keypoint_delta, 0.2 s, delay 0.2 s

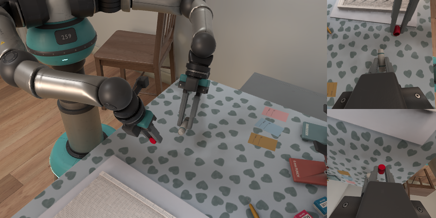R -25 557 559, 32 89 33, -86 13 49, 20. L 64 565 624, -21 85 -49, -92 0 39, 19. Camera 630, 0 63 77, 100 0 0

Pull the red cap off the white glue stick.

R498547501478506509488496509 L504541499505501498496500502
